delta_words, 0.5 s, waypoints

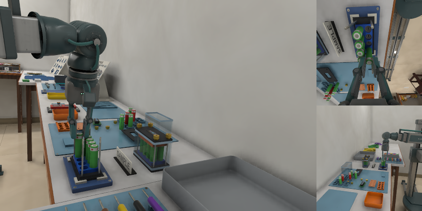R -183 187 530, -9 98 15, -87 0 -49, 17. Base. Camera 1086, 2 19 98, 100 -9 0

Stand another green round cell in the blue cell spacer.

R up 1 open 15 B500500500
